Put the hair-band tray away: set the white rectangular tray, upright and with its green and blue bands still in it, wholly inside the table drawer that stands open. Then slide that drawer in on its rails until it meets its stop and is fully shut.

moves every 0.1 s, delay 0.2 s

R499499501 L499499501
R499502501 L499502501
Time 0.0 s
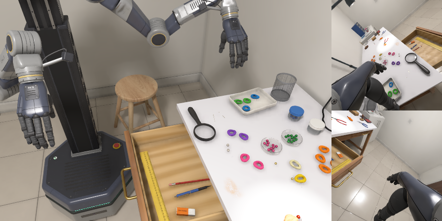C541 R421626378500600500526500404096t515488623i521606624m504606625r487607622l472604602e362626432 L562619467500600500474500597096t515512623i521394624m504394625r487393622l472396602e493606494

R499509501e500509500 L499509501e500509500
R498518501e500518500 L498517500e500518500
R498524500e499522501 L498522500e500523500
R499524500e498522501 L499524501e499522499
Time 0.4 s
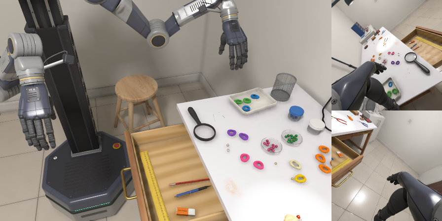C541 R421629378500600500526500404096t515488623i521606624m504606625r487607622l472604602e362627432 L562623467500600500474500597096t515512623i521394624m504394625r487393622l472396602e493608494

R499522501e499521500 L499522501e500521500
R499517501e502520499 L499516501e501519500
R499510500e505516497 L499509501e503514501
hold
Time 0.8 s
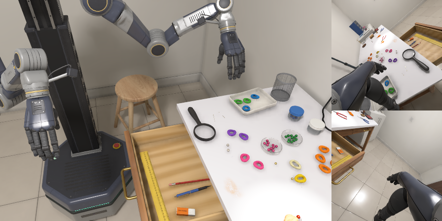C541 R421640378500600500526500404096t515488623i521606624m504606625r487607622l472604602e361637432 L562633467500600500474500597096t515512623i521394624m504394625r487393622l472396602e493618494

R499499501
hold
hold
hold
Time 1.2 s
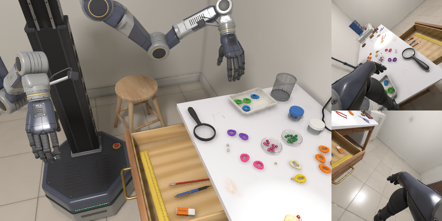C541 R421641378500600500526500404096t515488623i521606624m504606625r487607622l472604602e362641431 L562634467500600500474500596096t515512623i521394624m504394625r487393622l472396602e494621494

Lt500501500i500498500
Lt500507497i500492496m500495498r500498499
Lt498514492i500486492m500487492r500491495l500495497
Lt500520488i500480487m500484489r500485491l499491494
Lt501518487i500481485m500485488r500484489l498484486
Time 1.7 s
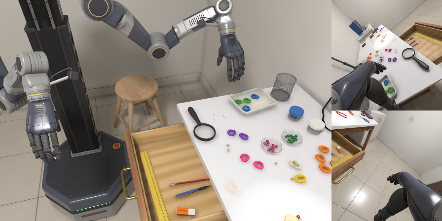C541 R421641378500600500526500404096t515488623i521606624m504606625r487607622l472604602e362641431 L562634467500600500474500597096t515515622i521392623m504391624r487392621l472396602e494621494

Lt500511490i500488489r500485488l498484484
Lt500505494i500494493m500491493
Lr500494494
Ll499495494
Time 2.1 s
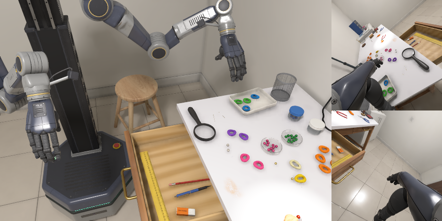C541 R421641378500600500526500404096t515488623i521606624m504606625r487607622l472604602e362641431 L562634467500600500474500597096t515535608i521372609m504375612r487373608l471381590e493621494

L502502500t500496504i500505504m500505504r500505504l500501501
L509507498500498500500i500505504m500505504r500504504
L518515495500497500500t500496505i500504504m500505505r500504504
L525522494500496499500t500498501i500500501m501500500r500502502
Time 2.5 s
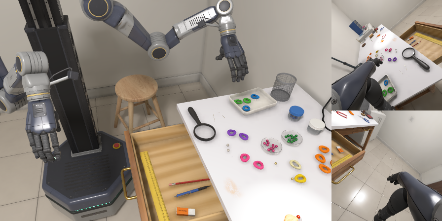C541 R421641378500600500526500404096t515488623i521606624m504606625r487607622l472604602e362641431 L563635467500600500473500596096t515535608i521373609m504372610r487372607l470378587e494621494

L530526492500495499500t500491505i500504502m500502501
L533528492500494499500t500498501i500501501m500501501
L533528492500494499500t500494503i500505502m500503502
L531526492500495499500t500504498i500499500m500500501
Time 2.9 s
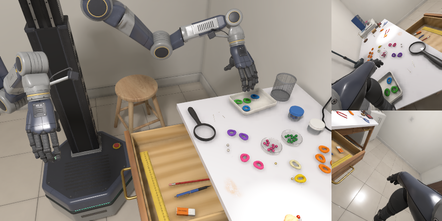C541 R421641378500600500526500404096t515488623i521606624m504606625r487607622l472604602e362641431 L575646464499600500467500594096t515528613i521377612m504375613r487375610l470379588e497619492

L525521494500496499500
L517514496499497499500m500499499
L509507498
L503501499500499499500
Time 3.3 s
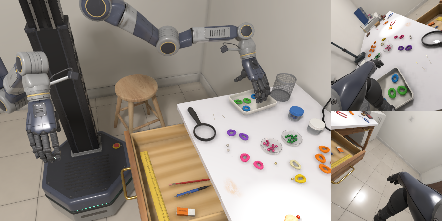C541 R421641378500600500526500404096t515488623i521606624m504606625r487607622l472604602e362641431 L587657461499600500460499592096t515530612i521377612m504376614r487375610l470379588e504612487

hold
hold
hold
hold
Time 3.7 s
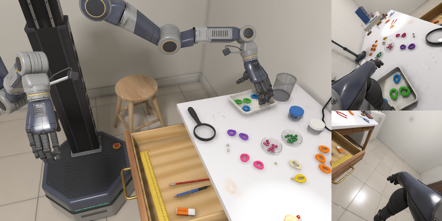C541 R421641378500600500526500404096t515488623i521606624m504606625r487607622l472604602e362641431 L589658460500600500459500591096t515531612i521376612m504376613r487375610l470379589e506610486

L498499501
L498498501
L498498501
hold
L498499501
hold
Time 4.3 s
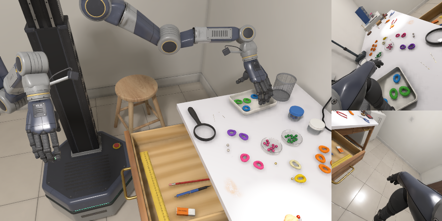C541 R421641378500600500526500404096t515488623i521606624m504606625r487607622l472604602e362641431 L589658460500600500459500591096t515531612i521376612m504376613r487375610l470379589e505610486

L499500501
L499507501
L499514500
L499520500
L500522501
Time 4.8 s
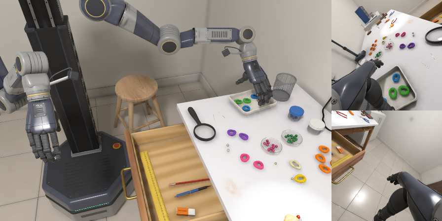C541 R421641378500600500526500404096t515488623i521606624m504606625r487607622l472604602e362641431 L589660461500600500459500591096t515531612i521376612m504376613r487375610l470379588e505610486

L500519501500499499500
L499514501
L498507501
hold
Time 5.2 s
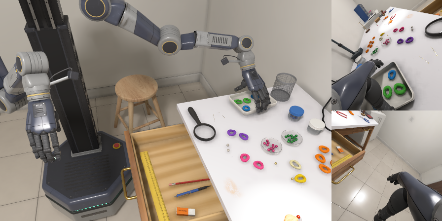C541 R421641378500600500526500404096t515488623i521606624m504606625r487607622l472604602e362641431 L589669461500600500459500591096t515531612i521376612m504376613r487375610l470379589e506610485

hold
Lt500496503i500504503m500504503r500504503l501502502
Lt500490507i500512509m500511509r500512509l501509508
Lt500488507i500512508m500511508l501509508
Li500512507m500511507r500511507l501509508
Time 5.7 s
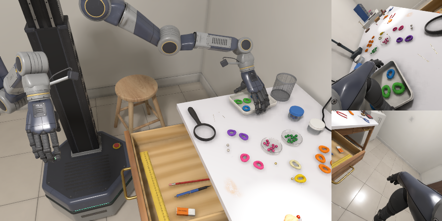C541 R421641378500600500526500404096t515488623i521606624m504606625r487607622l472604602e362641432 L589670461500600500459500591096t515529613i521378614m504378615r487377611l471380590e506610484

Lt501499501i500503501l500504504
Lt500504497i500504502m500500499r500501500l500506505
Lt500498500i500506502m500500499r500501500
L499500501t499491503i500507503m500500499
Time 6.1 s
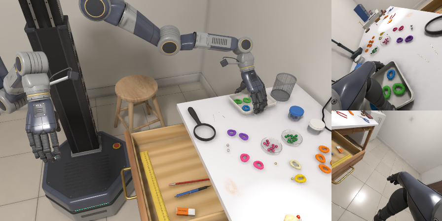C541 R421641378500600500526500404096t515488623i521606624m504606625r487607622l472604602e362641432 L589670461501600500459500591096t515525617i521386620m504388623r487388619l472390598e505610484

L499498500t500489504m500503500r500501501
L499492500t500488504i500508503m500506502l500503502
L499486500t500491503i500511505m500506503r500502501
L499479501t498493503m500506503r500504501
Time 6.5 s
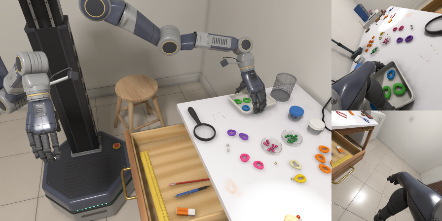C541 R421641378500600500526500404096t515488623i521606624m504606625r487607622l472604602e362641431 L589670461500600500459500591096t515520618i521387620m504388621r487388619l472394601e506610484

L498476501t497494502i499513505r500505501
L498480501r500504501
L498486501t498492502i499512504r500502501
L499492501
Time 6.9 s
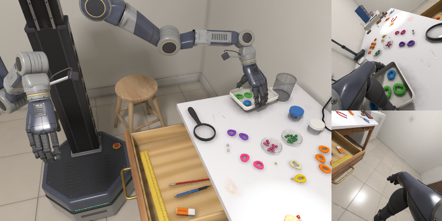C541 R421641378500600500526500404096t515488623i521606624m504606625r487607622l472604602e362641431 L589662461501600500459500591096t516521618i521387621m504389623r487389619l472397603e505610485

hold
hold
Lt497493502r501504501
L497499499500499500500
L490499494500496500500
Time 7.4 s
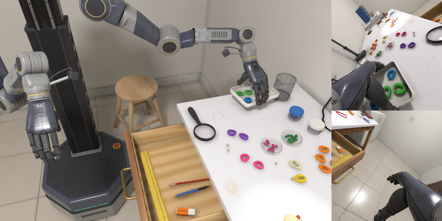C541 R421641378500600500526500404096t515488623i521606624m504606625r487607622l472604602e362641431 L589659461500600500458500591096t516520619i521387621m504389623r487388619l472397603e505610486

L481499489500492500500
L472499482500488500500e469536501
L464498477500484500500
L460498473500482500500
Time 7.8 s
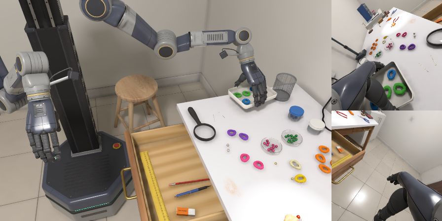C541 R421641378500600500526500404096t515488623i521606624m504606625r487607622l472604602e362641431 L586659458500600500453500588096t515520619i521387621m504389623r488389619l472397603e500617486

L459498472500481500500
L459498471499481500500
L458498471499481500500
L458499472500480500500
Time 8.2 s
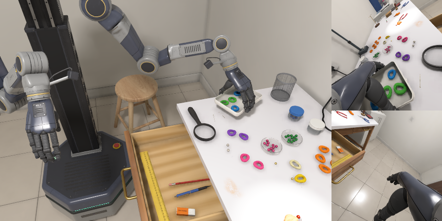C541 R421641378500600500526500404096t515488623i521606624m504606625r487607622l472604602e362641431 L569659447500600501432500573096t515520619i521387621m504389623r488389619l472397603e483633483

L458499472500480500500
L459498472500481500500
L459499472500481501500
L458499472500481501500
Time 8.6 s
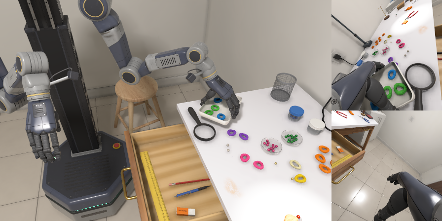C541 R421641378500600500526500404096t515488623i521606624m504606625r487607622l472604602e362641431 L551659434501600500413501550096t515520619i521387621m504389623r488389619l472397603e466641477

L458499472500481500500t496492502i500511504m501504501
L459499472500480500500
L459499472500480500500
L459499472500481500500e509498492
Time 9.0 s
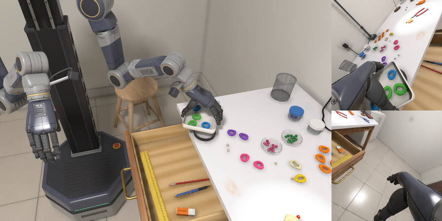C541 R421641378500600500526500404096t515488623i521606624m504606625r487607622l472604602e362641431 L533659421500600500403500523096t515520619i521387621m504389623r488389619l472397603e456644474

L459500472500481500500e515497489
L461508474500481501500
L464518476500483501500t499492502i499510504r500505502
L475530483500488500500
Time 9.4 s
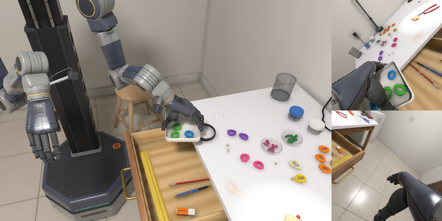C541 R421641378500600500526500404096t515488623i521606624m504606625r487607622l472604602e362641431 L516659409501600501400501494096t514520618i522387621m505389623r488389619l472397603e458644470

L486540491499494500500
L495544498
L500543501
L504538502
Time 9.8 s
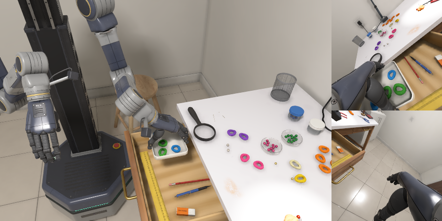C541 R421641378500600500526500404096t515488623i521606624m504606625r487607622l472604602e362641431 L505672401501600501403501476096t515520619i521386620m505389623r488388619l472397603e458643467

L506532502500500500500
L506526503t498493502i499512504r500506502
L505522503
L502517502
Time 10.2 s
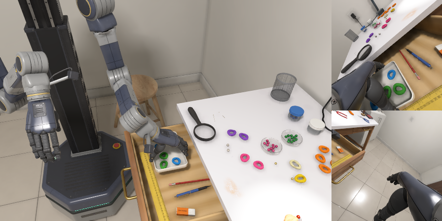C541 R421641378500600500526500404096t515488623i521606624m504606625r487607622l472604602e362641431 L506689401500600500403500475096t515520619i521386620m505389623r488389619l472397603e455644469

L500511501
L499505500
hold
hold
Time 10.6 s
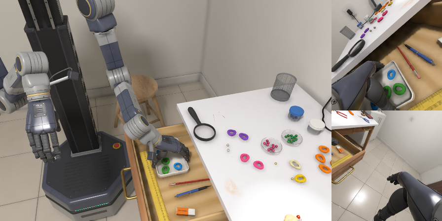C541 R421641378500600500526500404096t515488623i521606624m504606625r487607622l472604602e362641431 L508697402500600500403500475096t515520619i521387621m505389623r487389620l472397603e454644470

L500500501t497493502i500508503m500504500r501505502
Lt498498501i500503501m500501500r500502501
Lt500501500i500499500m500499500r500499500
L499497500t500502499i500498499m500498499r500498499l500498499
L499489500t500503498i500498498m500497498r500497498l500497498
L498478500t505504497i500497497m500496497r500497497l500496497
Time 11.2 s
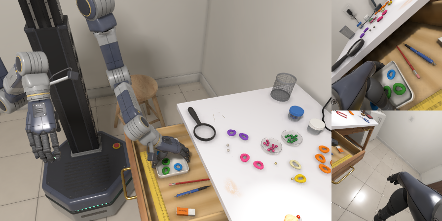C541 R421641378500600500526500404096t515488623i521606624m504606625r487607622l472604602e362641431 L508698402500600500403501475096t515521618i521385620m504388623r487388620l472397603e454644470

L493466499t502509494i500490492m500489492r500489491l499485488
L488458498t498506496i500492494m500491493l499485488e507498497
L487451497t497503497i500496496
L487449497500500501500l500495495
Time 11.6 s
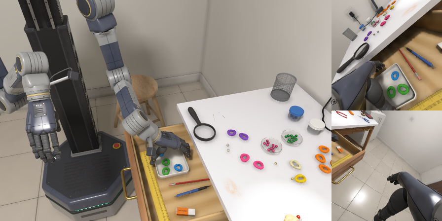C541 R421641378500600500526500404096t515488623i521606624m504606625r487607622l472604602e362641431 L507689401500600500403500475096t518527615i521381616m504383619r487383616l472393601e454644469

L481453491499500504500
L474462485499499507500
L465478479498499511500
L459492474497500513500
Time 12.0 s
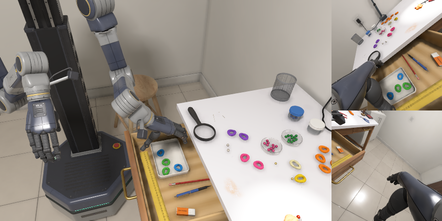C541 R421641378500600500526500404096t515488623i521606624m504606625r487607622l472604602e362641432 L500668399498600499403498475096t515530612i521377612m504376614r487376610l471381590e459643465

L459499473496500514500e491497475
L461500474496500513500e476499475
L459501474496500514500e472498476
L457500473496500514500e479496477
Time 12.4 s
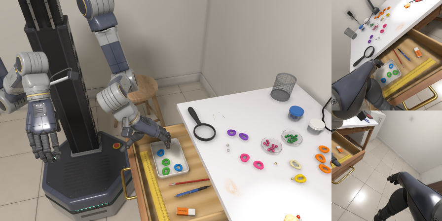C541 R421641378500600500526500404096t515488623i521606624m504606625r487607622l472604602e362641432 L484663388481598495405480475096t515530612i521377612m504376614r487376610l471381590e461640454

L456500472496500514500e487494479
L456501472496499515500
L457502472496499515500
L457504473496500514500
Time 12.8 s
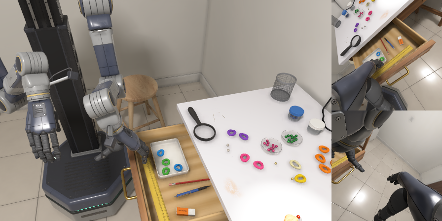C541 R421641378500600500526500404096t515488623i521606624m504606625r487607622l472604602e362641431 L465663376461591490412460476096t515530612i521377612m504376614r487376610l471381590e452639445

L461514475496500513500
L467526478496500512500
L479536485497500509500
L490542493
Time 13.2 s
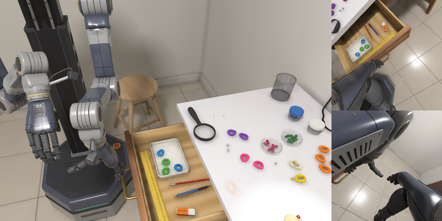C541 R421641378500600500526500404096t515488623i521606624m504606625r487607622l472604602e362641432 L446666363443580485423440478096t515530612i521377612m504376614r487376610l471381590e448636438

L498537499499499502500
L502526501
L502515502
L501506501500500499500
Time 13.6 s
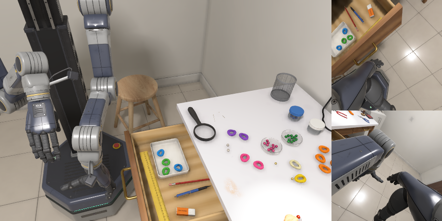C541 R421641378500600500526500404096t515488623i521606624m504606625r487607622l472604602e362641432 L439682359435574483429433480096t515530612i521377612m504376614r487376610l471381590e446637440

hold
hold
hold
hold
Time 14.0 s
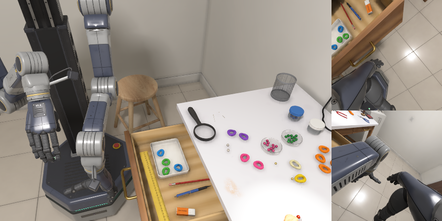C541 R421641378500600500526500404096t515488623i521606624m504606625r487607622l472604602e362641432 L440686359436574482428433480096t515530612i521377612m504376614r487376610l471381590e446637441

hold
L500499501
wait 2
L508500503
L517500506500500498500
L525501509501500495500
L530503511502500492500
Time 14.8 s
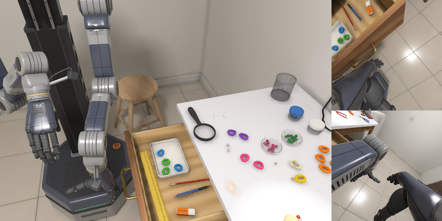C541 R421641378500600500526500404096t515488623i521606624m504606625r487607622l472604602e362641431 L443686360436575482428434480096t515530612i521377612m504376614r487376610l471381590e447637441

L537507514504500487500
L544509517505500483500m499493496
L546510519505500482500m498492496
L545510520505499482500m498490495
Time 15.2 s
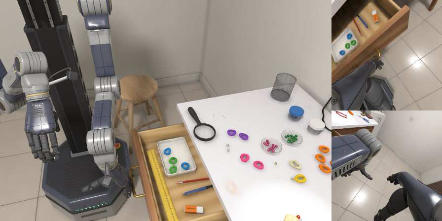C541 R421641378500600500526500404096t515488623i521606624m504606625r487607622l472604602e362641432 L456688364447584486419445478096t515530612i521377612m505383617r487376610l471381590e449638443

R500499501 L544511520505499482500m497490495
L544512520505499482500m497489494
L545511519505499482500m497489494
L544511519505499481500m497489494
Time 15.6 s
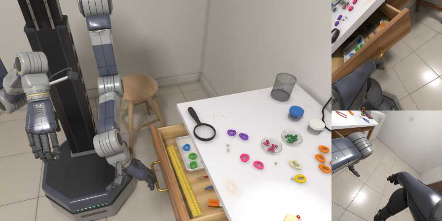C541 R421641378500600500527500404096t515488623i521606624m504606625r487607622l472604602e362641431 L475693371471595492408470476096t515530612i521377612m506380616r487376610l471380590e451639446

L544511519505498481500m496489494
L545511518505498482500
L545511518504499482500
L544509517504499483500
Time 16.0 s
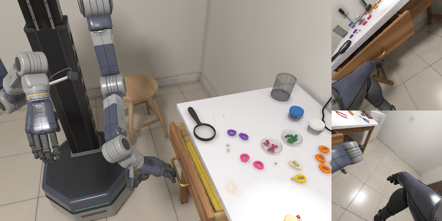C541 R421641378500600500526500404096t515488623i521606624m504606625r487607622l472604602e362641431 L494699379497600500404497474096t515530612i521377612m505377614r487376610l471380590e452640449

L538505514503499489500m496491495
L531501511501499494500
L522499509
L515497507
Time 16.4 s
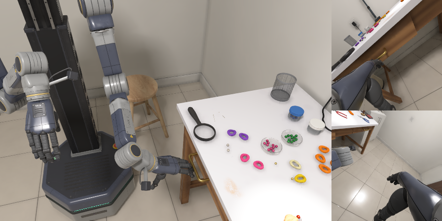C541 R421641378500600500526500404096t515488623i521606624m504606625r487607622l472604602e362641431 L511703384515599505405516475096t515530612i521377612m504377614r487376610l471380590e455640450

L509497504
R500500501 Lm497489494
hold
Lm498487493
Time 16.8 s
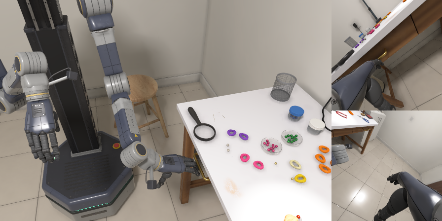C541 R421641378500600500526500404096t515488623i521606624m504606625r487607622l472604602e362641432 L515703386517598505405518475096t515530612i521377612m503380616r487376610l471381590e456640450

L503498503m498486492
L494496501e502500501
L483493497m498485492
L470490493
L460491490m501499500
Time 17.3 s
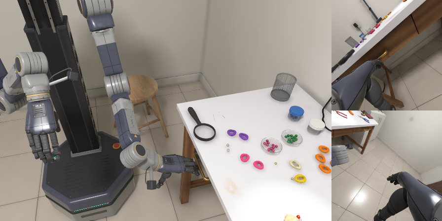C541 R421641378500600500527500404096t515488623i521606624m504606625r487607622l472604602e362641431 L514703386517598506405518474096t515530612i521377612m503376614r487376610l471381590e457640450

L464493490m502509505
L475495493m502511506
L488497496
R501499502 L497499500
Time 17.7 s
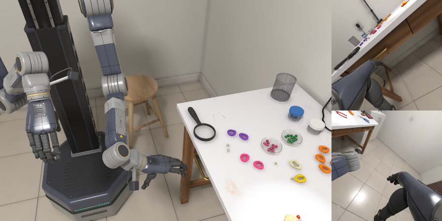C541 R421641378500600500526500404096t515488623i521606624m504606625r487607622l472604602e362641432 L500699382517598505405518474096t515530612i521377612m503368610r487376610l471381590e454640449

hold
hold
R499500500
hold
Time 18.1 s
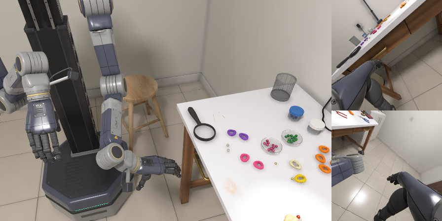C541 R421641378500600500526500404096t515488623i521606624m504606625r487607622l472604602e362641431 L497699381517598505405518474096t515530612i521377612m504376614r487376610l471381590e453640449

hold
R499499501 L499499500
hold
hold
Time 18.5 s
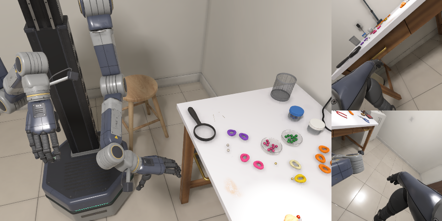C541 R421641378500600500526500404096t515488623i521606624m504606625r487607622l472604602e362641431 L497699381517598505405518474096t515530612i521377612m504376614r487376610l471381590e453640449

hold
hold
hold
hold
